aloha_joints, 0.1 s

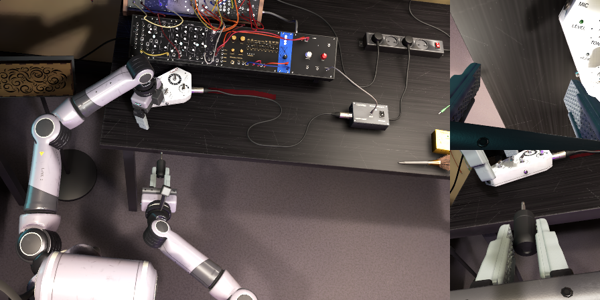R joints 82 -6 -84 98 -161 61 70, 431 227 820, 64 70 -32, 73 -68 -1, 27. L joints 106 49 -88 61 101 -102 -53, 535 394 832, 7 -16 -98, 92 40 0, 94. Torso joints 108. Camera 16 -229 2347, 36 23 -90, 73 -67 12
[1.859, 0.863, -1.536, 1.062, 1.760, -1.783, -0.917, 1.00, 1.430, -0.103, -1.464, 1.708, -2.803, 1.059, 1.214, 0.28, 0.108]

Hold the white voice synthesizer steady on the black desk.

[1.886, 0.851, -1.599, 0.969, 1.728, -1.741, -0.695, 1.00, 1.431, -0.102, -1.463, 1.708, -2.803, 1.059, 1.214, 0.00, 0.107]
